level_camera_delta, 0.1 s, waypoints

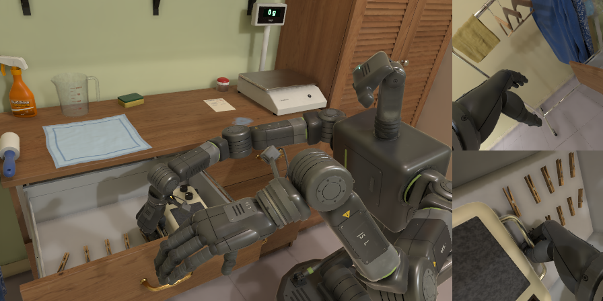R -143 789 835, 21 84 50, -62 51 -59, 0, tips 13 45 122, 22 51 124, 4 52 125, -12 50 121, -28 50 109. L -9 407 361, -32 94 -10, 90 34 28, 92, tips 15 7 124, 21 -100 125, 4 -101 125, -12 -101 122, -28 -100 104. Camera 814, 4 49 87, 100 -9 0

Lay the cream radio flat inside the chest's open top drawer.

R500500500t500498500i500502500m500503500r500501500l499503500 L501499500499500500499t500500500i500499500m500501500r500500500
